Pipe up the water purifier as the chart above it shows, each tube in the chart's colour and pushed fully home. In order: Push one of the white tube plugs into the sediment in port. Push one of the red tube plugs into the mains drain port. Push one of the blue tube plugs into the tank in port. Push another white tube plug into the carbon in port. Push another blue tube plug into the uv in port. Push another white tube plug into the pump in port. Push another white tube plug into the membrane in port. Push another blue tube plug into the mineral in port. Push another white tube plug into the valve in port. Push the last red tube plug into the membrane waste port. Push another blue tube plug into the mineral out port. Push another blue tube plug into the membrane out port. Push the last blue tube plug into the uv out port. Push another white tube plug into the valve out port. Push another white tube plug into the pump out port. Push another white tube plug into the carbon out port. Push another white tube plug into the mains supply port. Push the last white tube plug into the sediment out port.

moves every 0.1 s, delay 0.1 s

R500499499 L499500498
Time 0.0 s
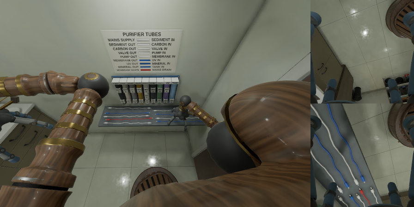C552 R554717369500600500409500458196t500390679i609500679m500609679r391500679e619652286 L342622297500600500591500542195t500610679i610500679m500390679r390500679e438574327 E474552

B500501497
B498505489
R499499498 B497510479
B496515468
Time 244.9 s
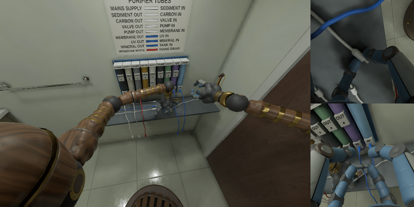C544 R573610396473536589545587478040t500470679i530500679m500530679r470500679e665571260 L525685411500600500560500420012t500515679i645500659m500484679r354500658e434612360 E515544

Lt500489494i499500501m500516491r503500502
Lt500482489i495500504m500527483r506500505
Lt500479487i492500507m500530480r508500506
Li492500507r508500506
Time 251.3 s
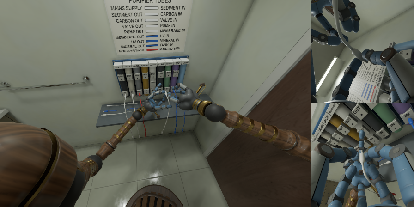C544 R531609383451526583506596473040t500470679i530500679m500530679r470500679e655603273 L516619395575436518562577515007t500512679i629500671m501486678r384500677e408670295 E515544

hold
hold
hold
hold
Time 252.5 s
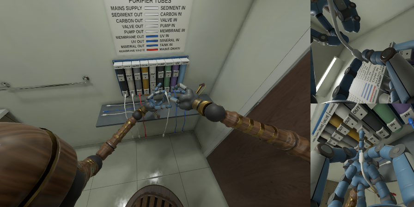C544 R531609383451526583506596473040t500470679i530500679m500530679r470500679e654604273 L516619395575436518562577515007t500512679i629500671m500486678r384500677e407670295 E515544

Lt501480487
Lt501480487
Lt501480487
Lt501480487
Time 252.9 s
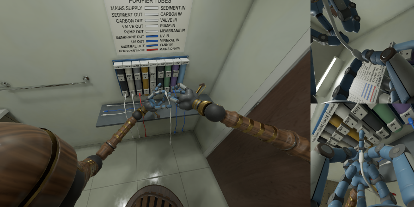C544 R531609383451526583506596473040t500470679i530500679m500530679r470500679e654604273 L516619395575436518562577515007t500512679i629500671m499486678r384500677e407670295 E515544

Lt501480487
hold
hold
hold
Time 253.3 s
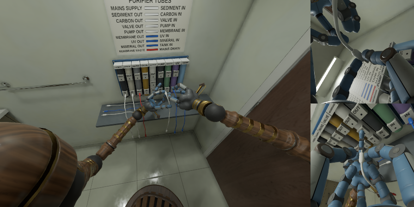C544 R531609383451526583506596473040t500470679i530500679m500530679r470500679e654604273 L516619395575436518562577515007t500512679i629500671m499486678r384500677e407670295 E515544

hold
hold
hold
hold
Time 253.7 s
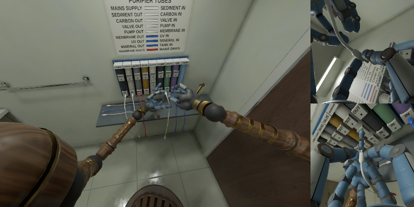C544 R531609383451526583506596473040t500470679i530500679m500530679r470500679e654604273 L516619395575436518562577515007t500512679i629500671m499486678r384500677e407670295 E515544

hold
hold
hold
hold
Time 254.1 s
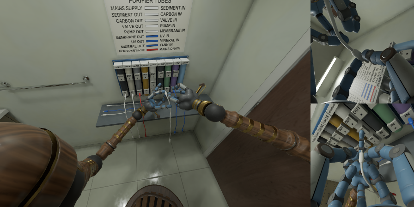C544 R531609383451526583506596473040t500470679i530500679m500530679r470500679e654604273 L516619395575436518562577515007t500512679i629500671m499486678r384500677e407670295 E515544

hold
hold
hold
hold
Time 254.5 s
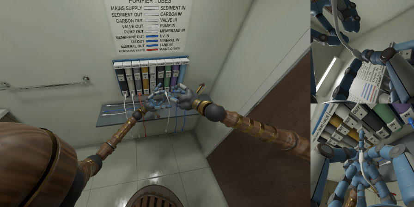C544 R531609383451526583506596473040t500470679i530500679m500530679r470500679e654604273 L516619395575436518562577515007t500512679i629500671m499486678r384500677e407670295 E515544

hold
Lt501480487m498529481
hold
hold
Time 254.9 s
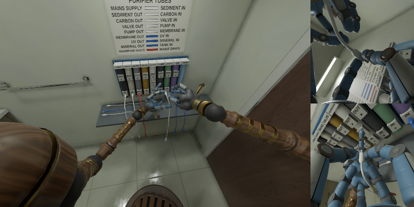C544 R531609383451526583506596473040t500470679i530500679m500530679r470500679e654604273 L516619395575436518562577515007t500512679i629500671m499486678r384500677e407670295 E515544

hold
hold
hold
hold
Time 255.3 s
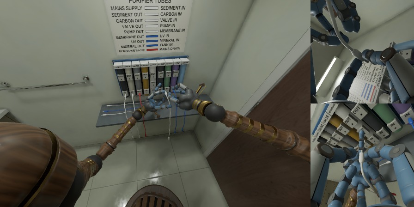C544 R531609383451526583506596473040t500470679i530500679m500530679r470500679e654604273 L516619395575436518562577515007t500512679i629500671m499486679r384500677e407670295 E515544

hold
hold
hold
hold
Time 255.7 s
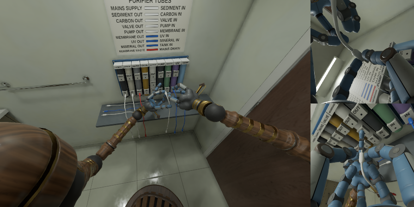C544 R531609383451526583506596473040t500470679i530500679m500530679r470500679e654604273 L516619395575436518562577515007t500512679i629500671m499486679r384500677e407670295 E515544

hold
hold
hold
hold
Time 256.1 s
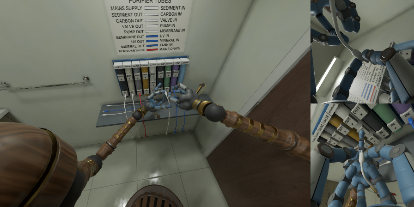C544 R531609383451526583506596473040t500470679i530500679m500530679r470500679e654604273 L516619395575436518562577515007t500512679i629500671m499486679r384500677e407670295 E515544

hold
hold
hold
hold
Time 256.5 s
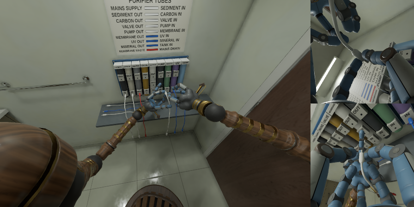C544 R531609383451526583506596473040t500470679i530500679m500530679r470500679e654604273 L516619395575436518562577515007t500512679i629500671m499486679r384500677e407670295 E515544

hold
hold
hold
hold
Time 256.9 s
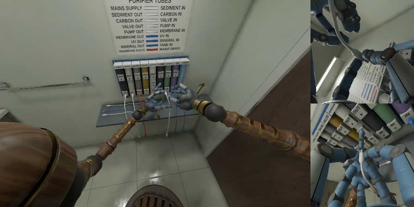C544 R531609383451526583506596473040t500470679i530500679m500530679r470500679e654604273 L516619395575436518562577515007t500512679i629500671m499486679r384500677e407670295 E515544

hold
hold
hold
hold
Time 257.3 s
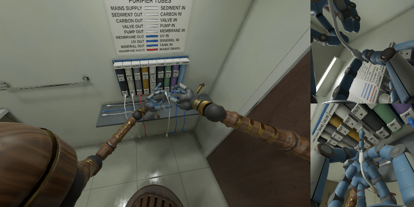C544 R531609383451526583506596473040t500470679i530500679m500530679r470500679e654604273 L516619395575436518562577515007t500512679i629500671m499486679r384500677e407670295 E515544

hold
Lt501480487m499529480
hold
hold
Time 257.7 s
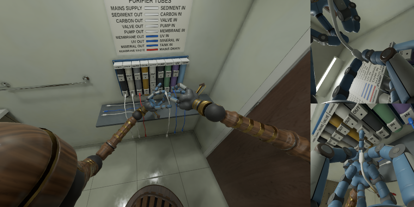C544 R531609383451526583506596473040t500470679i530500679m500530679r470500679e654604273 L516619395575436518562577515007t500513679i629500671m500486679r384500677e407670295 E515544

hold
hold
hold
hold
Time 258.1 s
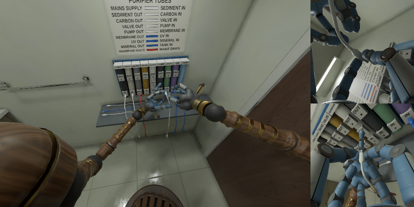C544 R531609383451526583506596473040t500470679i530500679m500530679r470500679e654604273 L516619395575436518562577515007t500513679i629500671m500486679r384500677e407670295 E515544

hold
hold
hold
hold
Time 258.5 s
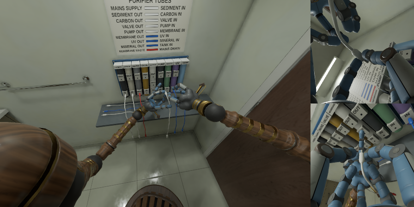C544 R531609383451526583506596473040t500470679i530500679m500530679r470500679e654604273 L516619395575436518562577515007t500513679i629500671m500486679r384500677e407670295 E515544

R495503501501501500500
R490507503501501501500t500502500i497500500m500497500r502500500
R485510505501501501500t500501500i497500499m500498499
R483511506502502501500t500504498i493500497m500493497r507500497
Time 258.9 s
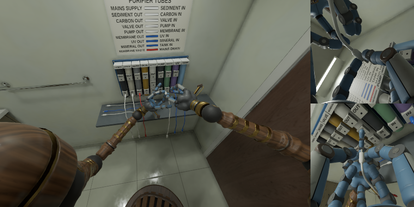C544 R528611385452525584505596474038t500471679i529500679m500529679r471500679e652607274 L516619395575436518562577515007t500513679i629500671m500486679r384500677e407670295 E515544

R483510505t500503500i498500500m500497500r503500500
R486509505t500502499i496500499m500496499r503500499
R490507504t500505498i492500497m500492497r507500497
R493505502t500502501i498500501m500498501r502500501
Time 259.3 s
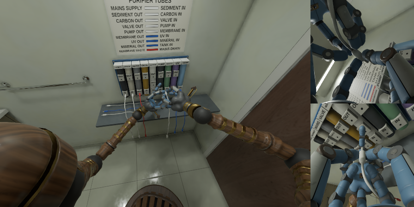C544 R521616388453524585504597475030t500475677i524500677m500524677r475500677e646615279 L516619395575436518562577515007t500512679i629500671m500486679r384500677e408670295 E515544

R496502500i499500502m500499502
Rt500501502i500500503m500500503r500500503
Rt500504501i496500501m500497501r503500501
Rt500505500i495500500m500495500r505500500
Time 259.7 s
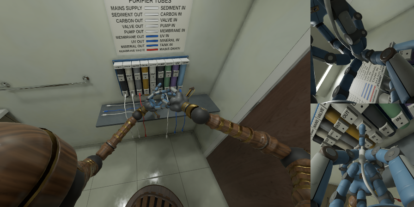C544 R520617388453523585504597475025t500477679i521500679m500521679r477500679e644617280 L516619395575436518562577515007t500512679i629500671m500486679r384500677e408670295 E515544

Rt500506500i494500500m500494500r506500500
Rt500506500i494500500m500494500r506500500
Rt500505500i499500500m500494500r506500500
Rt500500499i500500499m500493499r506500499
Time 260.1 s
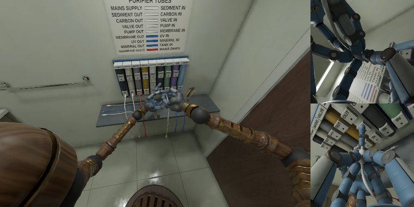C544 R520617388453523585504597475012t500484680i516500680m500515680r484500680e644617280 L516619395575436518562577515007t500512679i629500671m500486679r384500677e408670295 E515544

Rm500498499r507500499
Rt500507497i491500496m500493496r506500496
Rt500511496i486500494m500489493r510501493
Ri485500493m499488493r511501493
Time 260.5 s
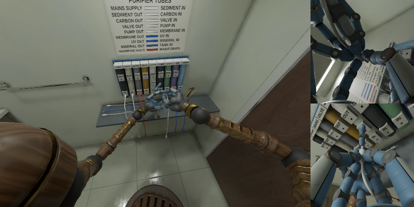C544 R520617388453523585504597475010t500484679i516500680m500513680r487500679e644617280 L516619395575436518562577515007t500513679i629500671m500486679r384500677e408670295 E515544

Rt500509495
hold
Rt500509495m500487493
hold
Rt500511494i483499491m500484491r514500492 Lt501485491m499522486
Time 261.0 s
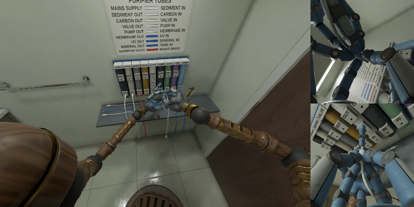C544 R520617388453523585504597475009t500485679i515501680m500513679r487500679e644617280 L516619395575436518562577515007t500513679i629500671m500486679r384500677e408670295 E515544

Rt500516490i476499485m500477485r521500486 Lt500495497m499508496
Rt500518489i474499483m500475483r524500484 Lt500501500m500499500
Ri473499483m500474483 Lt500501500m500499500
Rt500518489r524500484 Lt500501500m500498500
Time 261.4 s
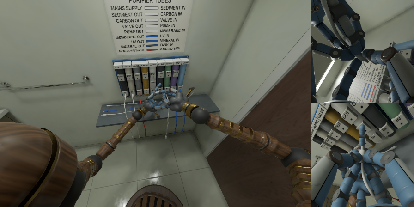C544 R520617388453523585504597475008t500486679i515501679m500513679r487500678e644617280 L516619395575436518562577515011t500515679i629500671m500484679r384500677e407670295 E515544

Rt500519489i473499482m500473482r525500483 Lt500502499m500498499
Ri472499482 Lt500506499i503500498m500495499r494500497
Lt500508500i509500493m500493500r483500491
Rt500520488i471499481m500472481r526500482 Lt500505500i512500491m500495500r483500490
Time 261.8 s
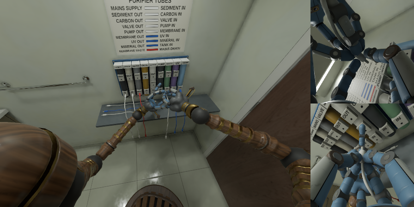C544 R520617388453523585504597475007t500486679i515501679m500513679r487500678e644617280 L516619395575436518562577515018t500519678i631500670m500481678r381500676e408670295 E515544

Ri471499480m500471480r527500481 Lm500498501r484500489
Rt500520487i470499480 Lr486500489
Ri470499479m500470479r528500480 Li505500495r489500491
R500499499 Li505500495r493500494
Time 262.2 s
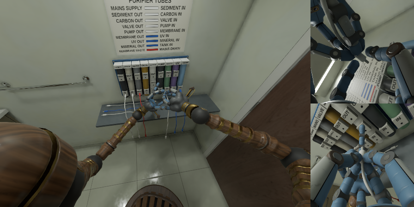C544 R520617388453523585504597475007t500486679i514501679m500513679r487500678e644617280 L516619395575436518562577515025t500522678i641500662m500477679r360500662e408670295 E515544

L498501498r496500497
L494503497i505500496
L486506496
L478509494i505500496
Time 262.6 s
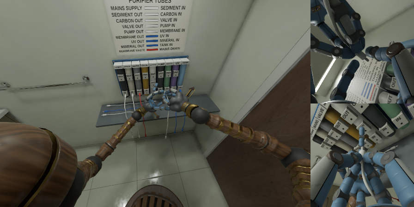C544 R520617388453523585504597475007t500486679i514501679m500513679r487500678e644617280 L514620395575436518562577515025t500522678i642500662m500478679r354500657e407670294 E515544

R499501501500500499500 L468508491498501502500i504500496
R499503503500500497500 L460505489497501505500i502500498
R498507506500500495500 L456501491495502508500
R497512510501501493500e494497511 L456498492491503512500e448476485
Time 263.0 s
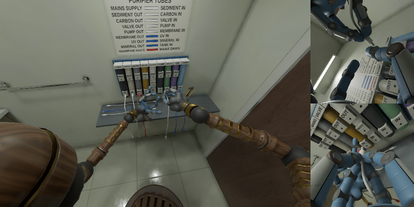C544 R520618390453525585507597475007t500486679i514501679m500513679r487500678e644616282 L499624392578440520559580511025t500522678i646500658m500478679r354500658e398669286 E515544

R497515513501501492500e492497513 L457496492489503515500e441467486
R498517515501501490500e491493516 L459495492488503517500e439458489
R497519517501501488500e489490520 L461493493486503518500e441452492
R497522519501502488500e487489522 L462492494485503519500e445447495
